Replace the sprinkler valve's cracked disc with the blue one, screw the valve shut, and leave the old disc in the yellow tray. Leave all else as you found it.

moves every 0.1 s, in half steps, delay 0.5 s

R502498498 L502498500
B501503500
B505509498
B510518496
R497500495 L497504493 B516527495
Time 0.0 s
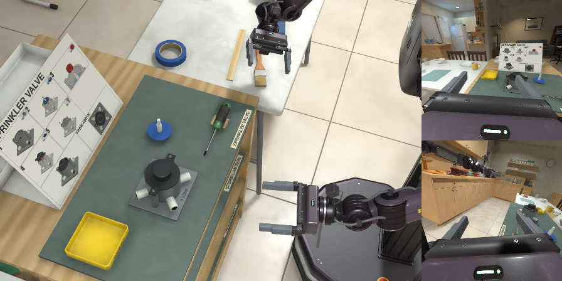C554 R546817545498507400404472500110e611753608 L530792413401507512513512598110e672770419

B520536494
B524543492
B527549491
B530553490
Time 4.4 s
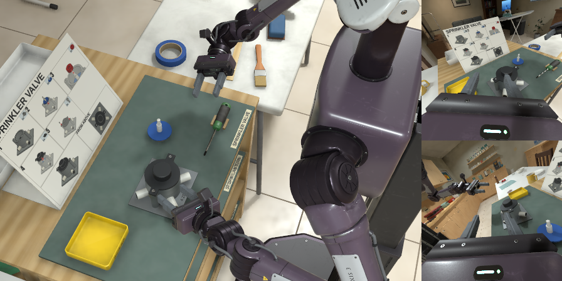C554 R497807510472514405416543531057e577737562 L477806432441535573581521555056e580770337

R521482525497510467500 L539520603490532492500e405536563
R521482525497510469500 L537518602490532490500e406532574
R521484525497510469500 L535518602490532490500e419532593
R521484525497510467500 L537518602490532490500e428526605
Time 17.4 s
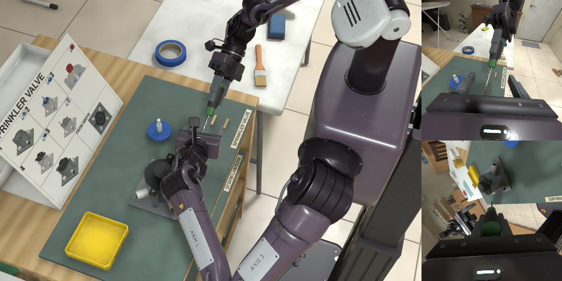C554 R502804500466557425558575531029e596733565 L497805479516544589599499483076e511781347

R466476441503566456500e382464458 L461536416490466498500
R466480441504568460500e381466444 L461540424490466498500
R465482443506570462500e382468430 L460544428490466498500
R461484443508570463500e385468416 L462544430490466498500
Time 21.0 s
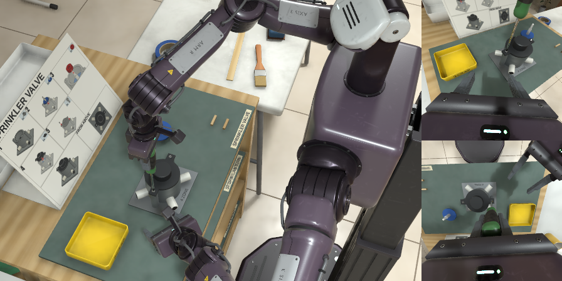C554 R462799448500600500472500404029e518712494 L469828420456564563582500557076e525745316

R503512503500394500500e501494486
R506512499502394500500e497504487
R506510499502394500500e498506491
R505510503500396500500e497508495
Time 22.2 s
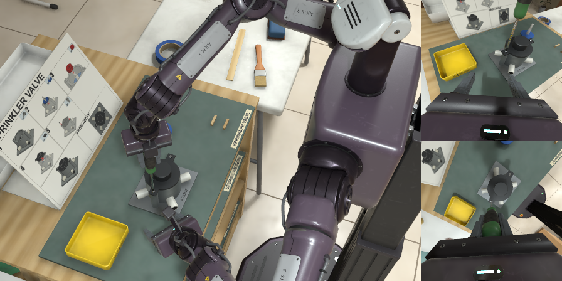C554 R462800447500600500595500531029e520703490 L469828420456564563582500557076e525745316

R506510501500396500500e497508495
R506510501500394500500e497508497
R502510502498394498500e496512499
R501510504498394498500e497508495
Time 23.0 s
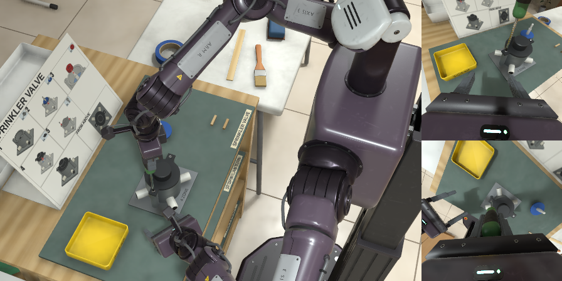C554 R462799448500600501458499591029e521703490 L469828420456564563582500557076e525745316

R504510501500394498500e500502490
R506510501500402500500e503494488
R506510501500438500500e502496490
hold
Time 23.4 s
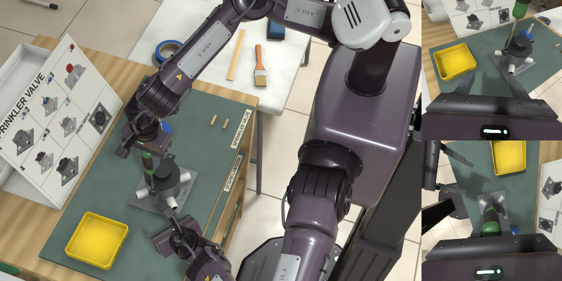C554 R462799448500600500410500544029e521703490 L469828420456564563582500557076e525745316

hold
hold
R505498503
R506490501500506500500
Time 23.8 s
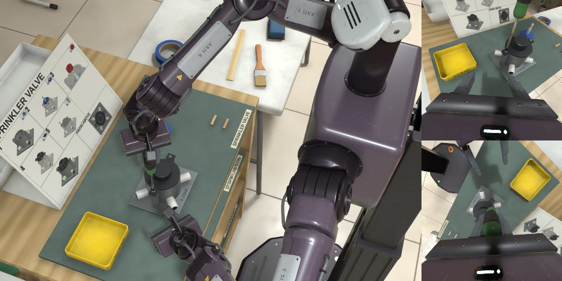C554 R462799448500600500409500459029e521701489 L469828420456564563582500557076e525745316

R506488501500542500500
R506490501500582500500
R503496503500600500500
R502498502500602500500
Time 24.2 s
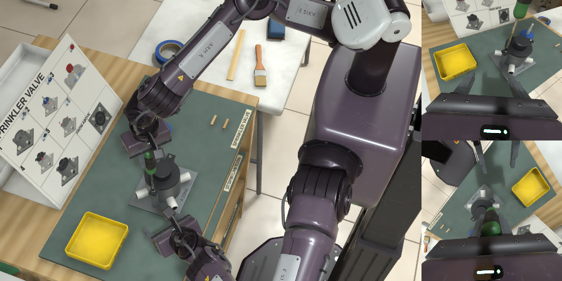C554 R462799448500600500413500451029e521701489 L469828420456564563582500557076e525745316

R502500502500602500500 L502500500
R503498503500604500500
R503498503500604500500e494520501
R504498501502602500500e499508496
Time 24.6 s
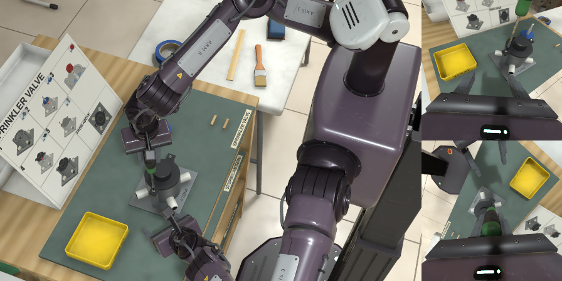C554 R462798447500600500402500481029e521702491 L469828420456564563582499557076e525745316

R506498499502602502500e499502494
R506498499502602502500e499502494
R502498502500602500500e499506496
R502500500500604500500e499506494
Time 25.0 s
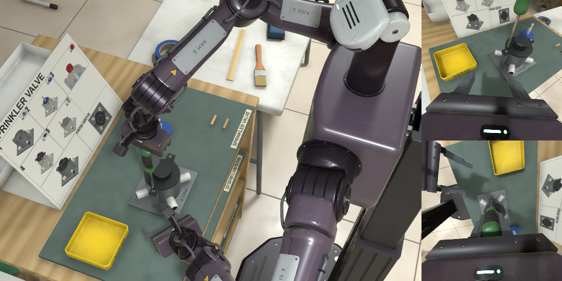C554 R462798448501600500417501556029e519708493 L469829420456564563582499557076e525745316

R504500501500604500500e501500494
R503498503500602500500e501498494
R503496503500604500500e499504496
R503498503500604500500e497506493
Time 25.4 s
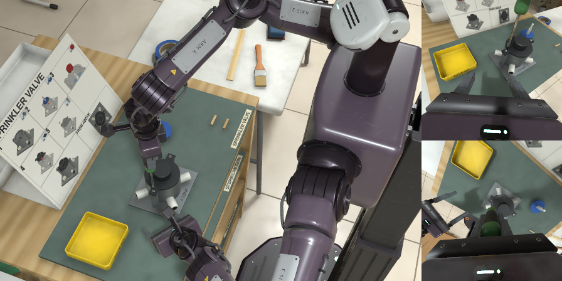C554 R462798448500600501480499598029e519709493 L469829420456564563582499557076e525745316

R502500500502602500500e500502490
R502498500502602500500e500504492
R503498503500604500500e499502496
R503498503500604500500e501500496
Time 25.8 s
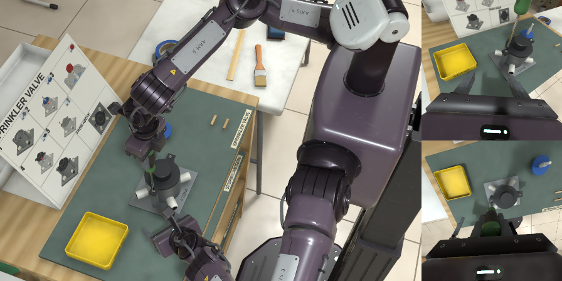C554 R462798448501600500555500583029e519709493 L469829420456564563582499557076e525745316

R503498503500604500500e499504496
R504498501500604500500e499506496
R503498503500602500500e499502494
R504500499502594500500
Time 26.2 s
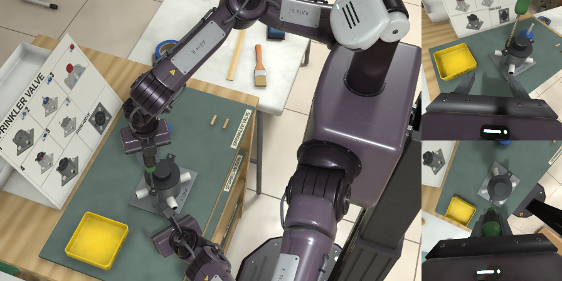C554 R462798448500600501598499520029e519709493 L469829420456564563582499557076e525745316

R504506499502560500500
R504514501500514500500
R505510505498460502500
R506506501500418500500
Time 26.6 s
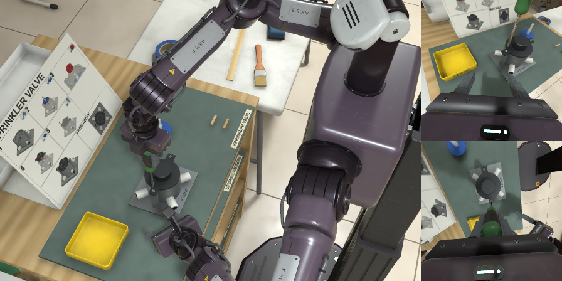C554 R462798448501600500583499444029e519709493 L469829420456564563582499557076e525745316

R506506501500398500500
R505506503500394500500
R505506503500394500500e507474479
R506506499502394500500
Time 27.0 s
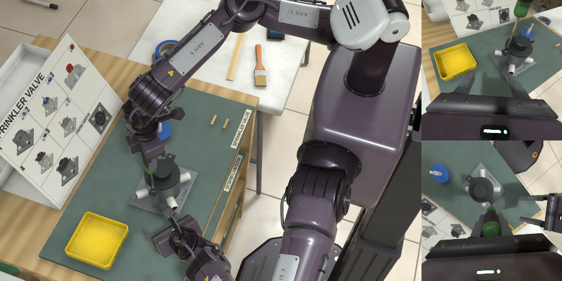C554 R462799447501600501551500414029e518711493 L469829420456564563582499557076e525745316

R506506499502394500500e504488480
R502506500500394498500e498506489
R504506501500394498500e497508495
R506506501500394500500e498504498
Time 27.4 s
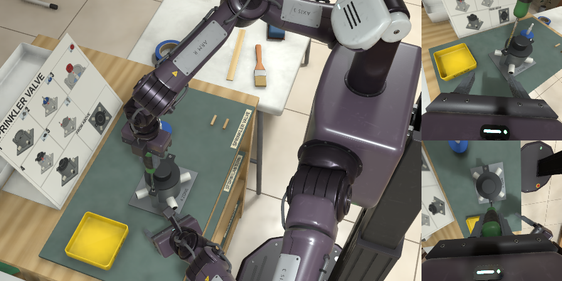C554 R462799448500600500594500466029e519707493 L469829420456564563582500557076e525745316

R503506503498394500500e500502498
R505506505498394500500e499502496
R506506501500394500500e498506498
R504506501500394500500e497508495
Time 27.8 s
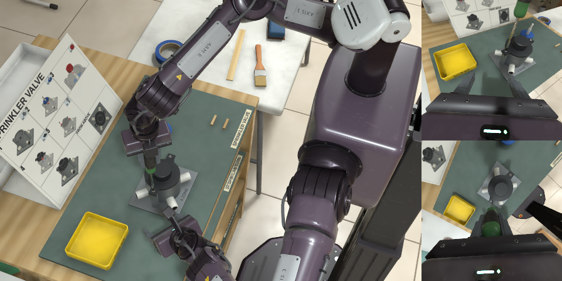C554 R462799447500600500590499543029e520703490 L469829420456564563582499557076e525745316

R506506501500394500500e497504493
R506506501500394500500e499504496
R506506501500396500500e497508495
R504506501500396498500e497510495
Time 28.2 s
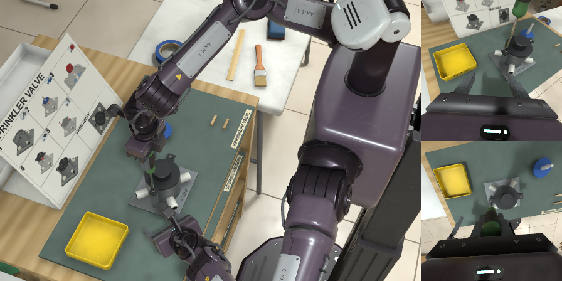C554 R462799448501600500543500590029e521703490 L469829420456564563582500557076e525745316

R502506502498394498500e497510495
R502506502498394498500e499506496
R506506501500394500500e499504496
R506506501500394500500e499504496
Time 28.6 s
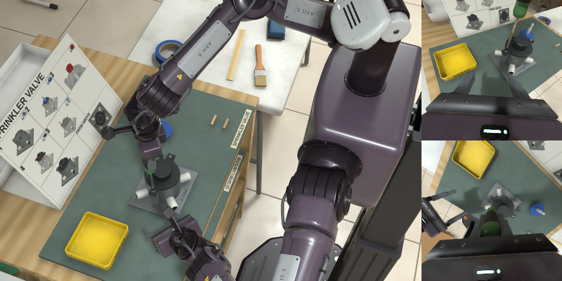C554 R462799448500600500457499590029e521702490 L469829420456564563582499557076e525745316

R506506501500394500500e497508497
R506504501500402500500
R506496501500438500500
R504488501500482498500e501500494
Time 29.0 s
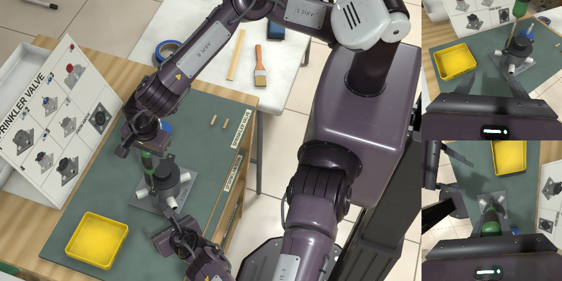C554 R462799448501600500406501534029e521703490 L469829420456564563582499557076e525745316

R504488501500538498500
R504494501500582500500
R503498503500600500500
R501498504500602500500
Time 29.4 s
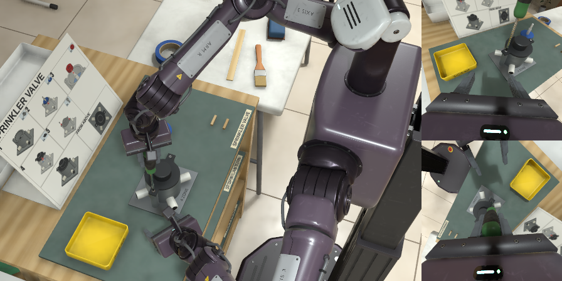C554 R462799448500600500408500460029e521702490 L469829420456564563582499557076e525745316

R504498501502602500500
R506498499502604502500e493522503
R508498502500604502500e496508499
R503498503500602500500e499502494
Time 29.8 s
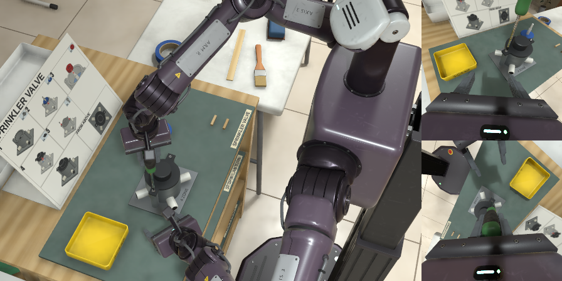C554 R462798447501600500402501481029e520704491 L469829420456564563582499557076e525745316

R502498502500602500500e499504494
R502498502500604500500e499506496
R503498503500604500500e499504496
R504498499502604500500e500500490
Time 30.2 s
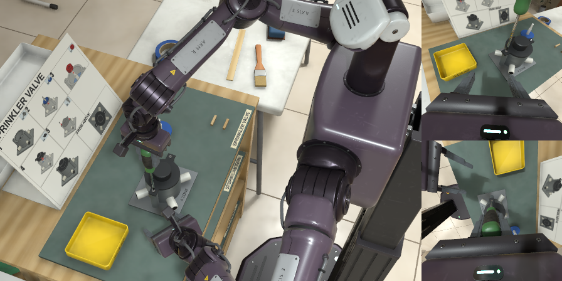C554 R462798448500600501417500556029e519709493 L469829420456564563582499557076e525745316

R504498499502602500500e500500490
R505498503500602502500e497502493
R505498503500604502500e499500496
R502498502500604500500e499504494
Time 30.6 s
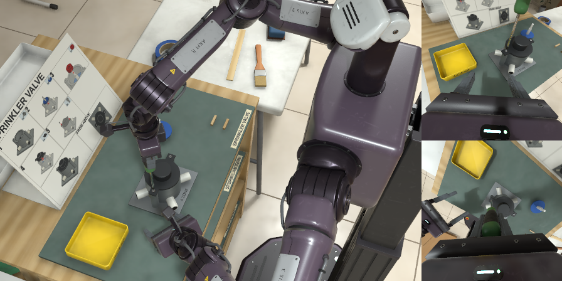C554 R462798448501600500480500598029e519709493 L469829420456564563582499557076e525745316

R504498501500604500500e498506491
R504500501500604500500e498504491
R503498503500602500500e500498492
R504498501500602500500
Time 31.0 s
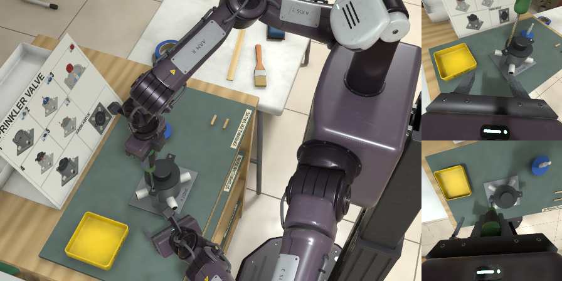C554 R462798447501600500547499588029e519709493 L469829420456564563582499557076e525745316

R504498501500604500500e497508493
R503498503500604500500e500498490
R502498500502602500500e502496490
R504498501500596500500e498504491
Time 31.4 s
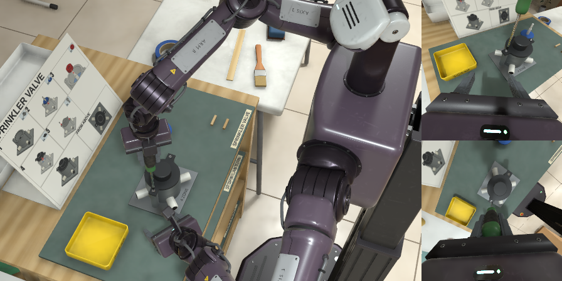C554 R462798448500600500598500519029e519709493 L469829420456564563582499557076e525745316

R504498501500560500500
R503498503500522500500
hold
hold
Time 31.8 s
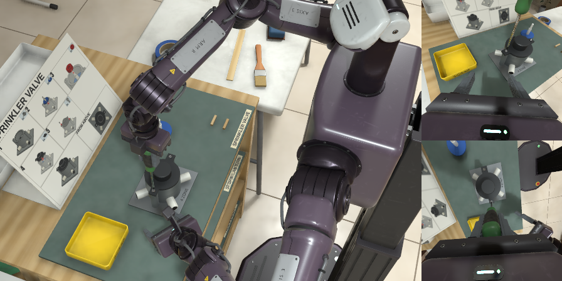C554 R462798448501600500583500445029e519709493 L469829420456564563582499557076e525745316

R504508501
R506514501500492502500
R506510501500456502500
R505506503500418500500
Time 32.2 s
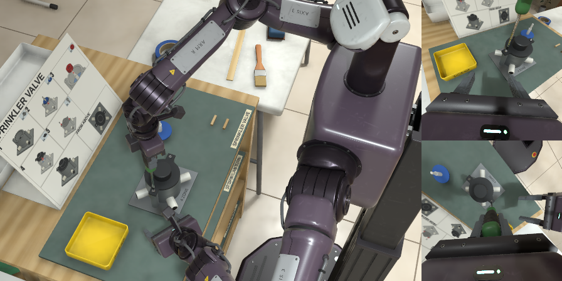C554 R462798448501600500550500413029e519709493 L469829420456564563582499557076e525745316

R502506500500400498500e507480479
R502506500500394498500
R506506499502394500500
R504506501500396500500e505488487
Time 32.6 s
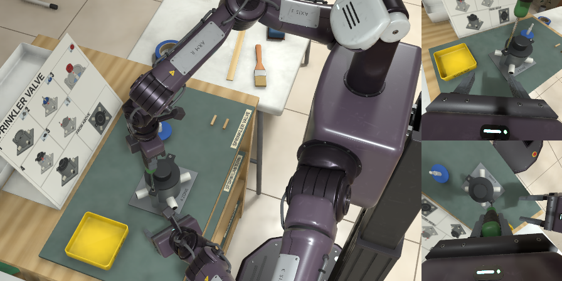C554 R462799448500600500551500414029e518710494 L469829420456564563582499557076e525745316

R506506501500394500500e499500494
R506506501500394500500e499504496
R506506501500394500500e498506498
R505506505498396500500e497506497
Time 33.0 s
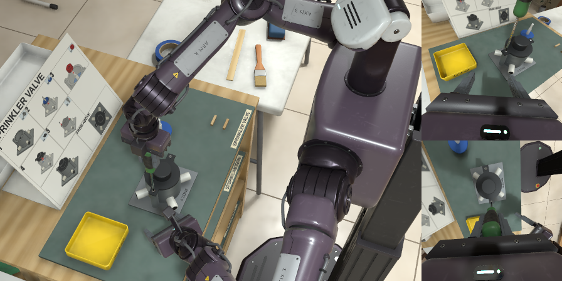C554 R462799448501600500594499466029e520705491 L469829420456564563582500557076e525745316

R506506501500396500500e499504496
R506506501500394500500e497506493
R502506500500394498500e499506494
R504506501500394498500e497508495
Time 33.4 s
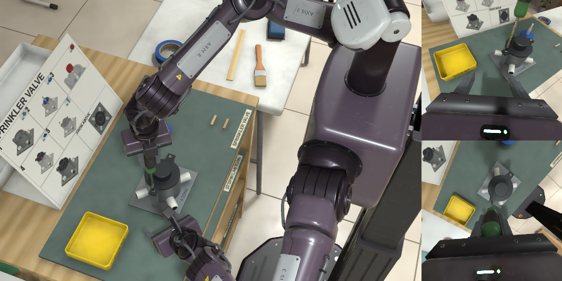C554 R462799447500600501594500534029e521703490 L469829420456564563582499557076e526745316

R506506501500394500500e498506498
R505506505498396500500e498506502
R503506503498396498500e498506498
R506506501500394500500e497506493
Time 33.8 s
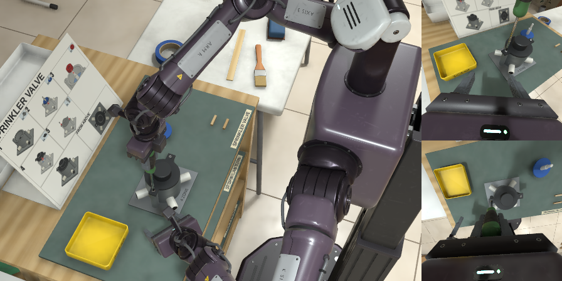C554 R462799448500600500543500590029e521703490 L469829420456564563582500557076e525745316

R506506501500394500500e497506493
R502506500500396498500e497510495
R504506501500396498500e497508493
R506506501500394500500e499502494
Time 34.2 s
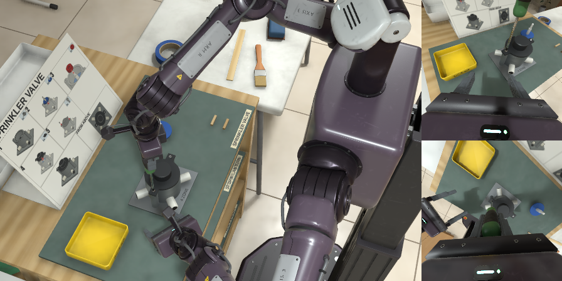C554 R462799448500600500457500591029e521703490 L469829420456564563582499557076e525745316

R506506501500394500500e499504496
R504504501500402498500
R504496501500438498500
R506488501500484500500
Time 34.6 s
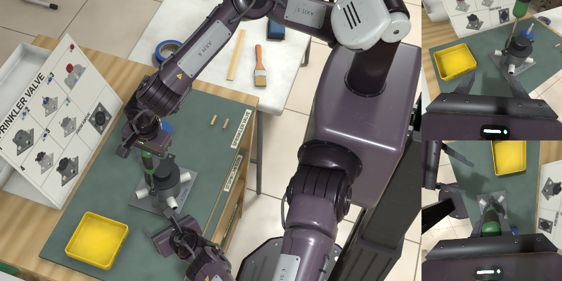C554 R462799448500600500406500534029e521703490 L469828420456564563582500557076e525745316

R505488503500540500500
R503492503500582500500
R503498503500600500500
R503498503500602500500
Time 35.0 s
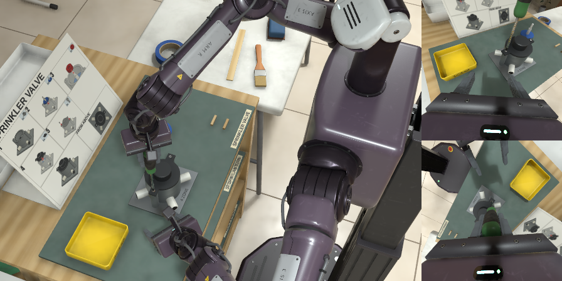C554 R462799448500600500409500459029e521701489 L469829420456564563582500557076e525745316

R502498502500602500500
R503498503500602500500
R506498499502604502500e496516501
R506500499502604502500e497510495
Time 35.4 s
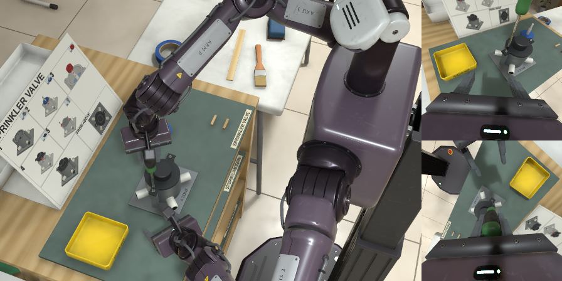C554 R462798448500600500402500481029e521702490 L469828420456564563582499557076e525745316

R504498501500602500500e497508493
R504498501500602500500e499502494
R502498502500604500500e500500492
R502498502500604500500e499502494
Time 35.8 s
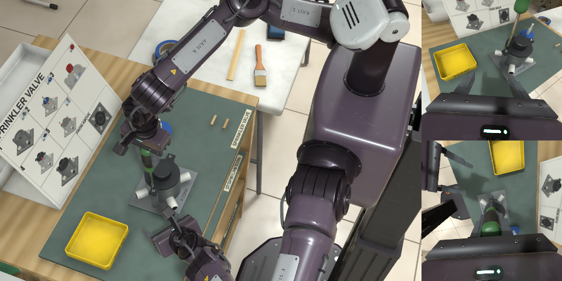C554 R462798448501600500417501555029e519708493 L469829420456564563582499557076e525745316

R503498503500604500500e499502494
R504498501502602500500e500504492
R504498499502602500500e500504492
R506498501500604502500e499500496
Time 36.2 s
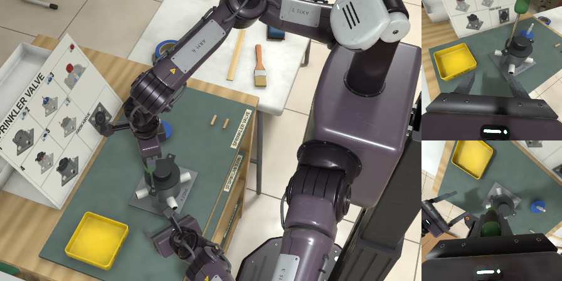C554 R462798448501600500471500596029e519709493 L469828420456564563582499557076e525745316

R505500503500604502500e499500496
R503498503500602500500e497508493
R504498501500602500500e498506491
R504498501500604500500e500500492
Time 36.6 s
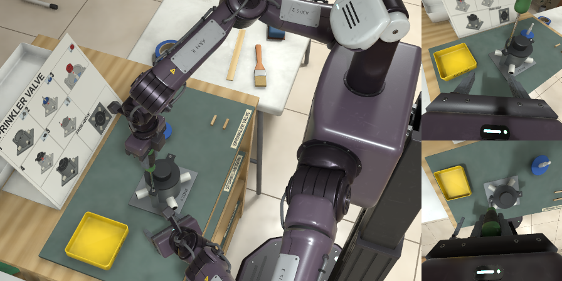C554 R462798448501600500555499583029e519709493 L469829420456564563582499557076e525745316

R502498500500604500500e500500492
R502498500500604500500e500502492
R503498503500602500500e499502494
R503500503500596500500
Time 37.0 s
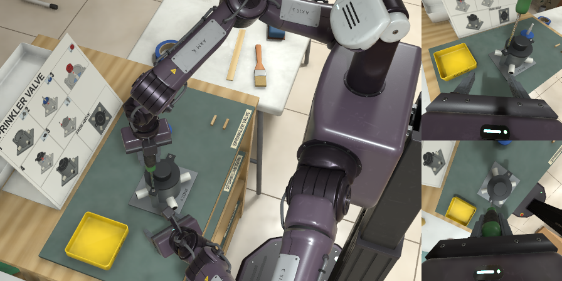C554 R462798448500600500598500520029e519709494 L469829420456564563582499557076e525745316

R503506503500560500500e497514497
R503514503500514500500
R504510501500460500500
R504506501500418500500
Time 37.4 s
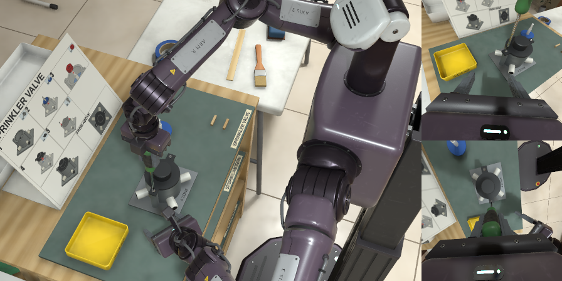C554 R462798447500600500583500444029e519709493 L469829420456564563582499557076e525745316

R504506501500398500500
R504506501500394500500
R504506501500394500500
R504506501500394500500
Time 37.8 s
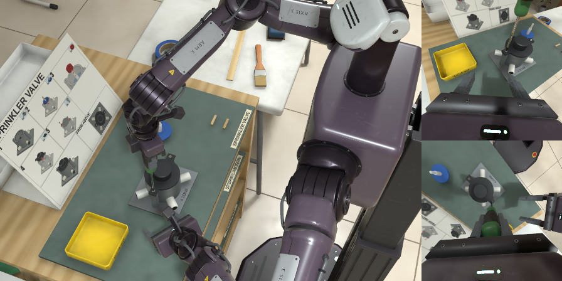C554 R462799448501600500551500414029e518710493 L469829420456564563582499557076e525745316

R504506501500394500500e504490489
R508506502500394502500e501498496
R508506502500394502500e498502498
R506506501500394500500e497506495
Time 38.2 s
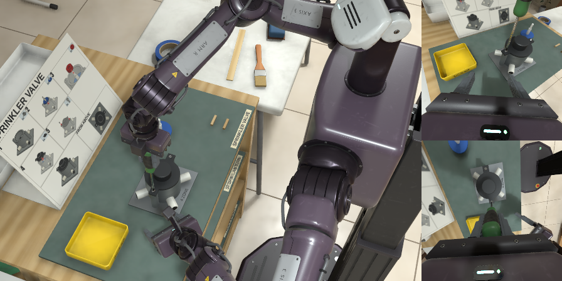C554 R462799448501600500594499466029e519706491 L469829420456564563582500557076e525745316

R506506501500394500500e497506493
R506506501500396500500e499504496
R506506501500394500500e497506495
R504504501500394498500e497508495
